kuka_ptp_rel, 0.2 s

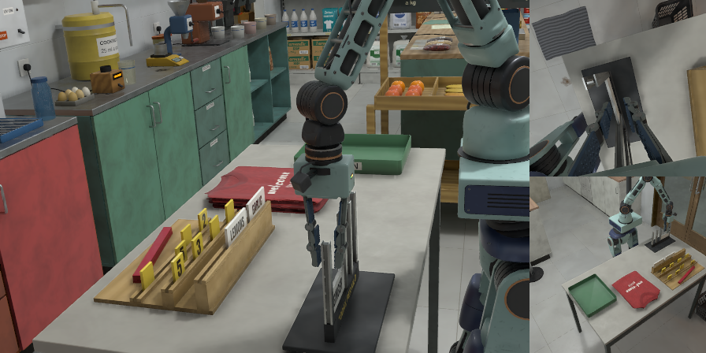R joints -47 27 -2 120 2 32 134, 322 295 971, 1 1 -100, 100 -2 0, 28. Torso joints 447. Base. Camera 90 1330 1498, 29 -90 -33, -96 -29 -7

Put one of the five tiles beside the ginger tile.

PTP_REL {A1 3.19, A2 1.50, A3 -0.41, A4 -5.57, A5 0.20, A6 4.06, A7 -3.58}
